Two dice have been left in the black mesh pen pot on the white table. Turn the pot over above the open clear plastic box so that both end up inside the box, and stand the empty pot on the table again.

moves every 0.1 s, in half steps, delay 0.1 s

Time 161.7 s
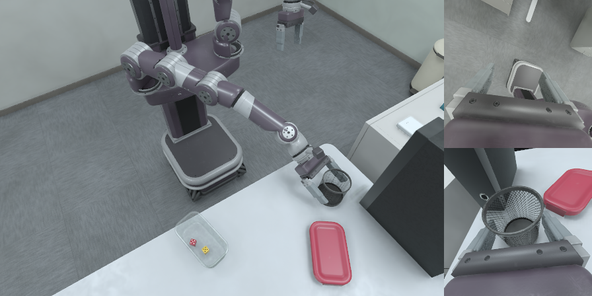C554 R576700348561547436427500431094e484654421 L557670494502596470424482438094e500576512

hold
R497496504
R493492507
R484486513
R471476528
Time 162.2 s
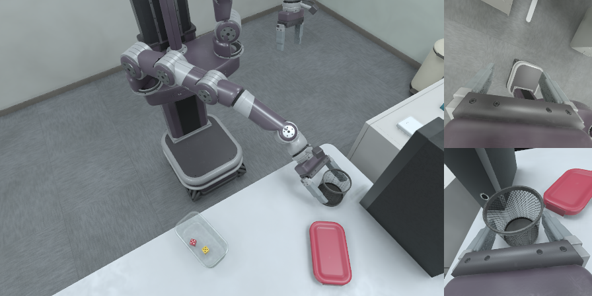C554 R575700350561547436427500431094e483651422 L558670494502596470424482438094e500576512

R459468542
R447460552
R441456559
R441456559
R446460554
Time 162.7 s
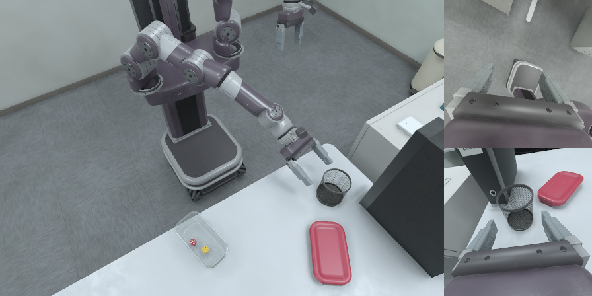C554 R562689363561547436428500431094e471637433 L557670494501596470424482438094e500576512

R459472540
R473482526
R486490514
hold
hold
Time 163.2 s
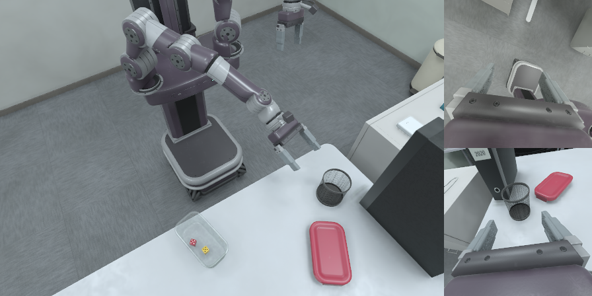C554 R556685369561547436428500431094e465631438 L557670494502596470424482438094e500576512

hold
hold
hold
hold
hold
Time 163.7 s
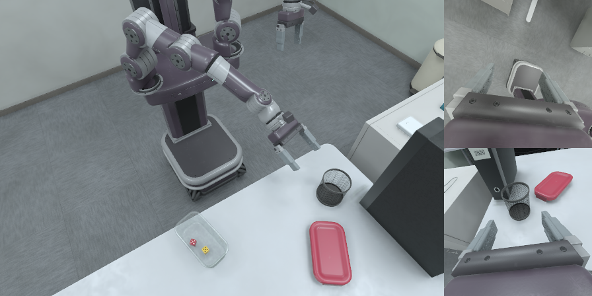C554 R556685369561547436427500431094e465631438 L557670494502596470424482438094e500576512

hold
hold
hold
hold
hold
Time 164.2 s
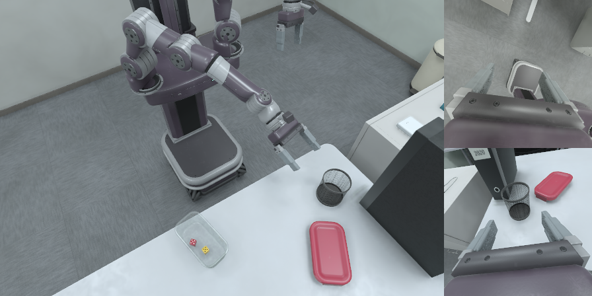C554 R556685369561547436427500431094e465631438 L557670494502596470424482438094e500576512

done
